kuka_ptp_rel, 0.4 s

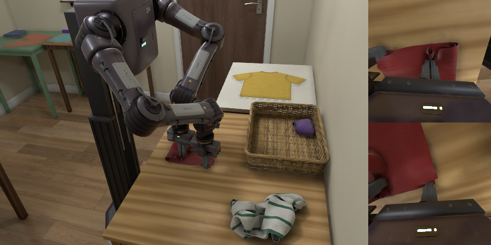R joints 50 33 -90 91 -65 -33 62, 372 -117 13, 0 0 -100, 98 -20 0, 0. L joints 68 -8 -124 87 -58 -20 85, 260 -71 16, 0 0 -100, -98 19 0, 3. Torso joints 824. Base. Camera 620 -1000 820, -29 79 -54, 95 30 -8

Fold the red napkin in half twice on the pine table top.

R: GRIP(0.4)
L: PTP_REL {A1 -0.01, A2 0.05, A3 -0.04, A4 -0.06, A5 0.08, A6 0.03, A7 -0.10}
L: GRIP(42.7)
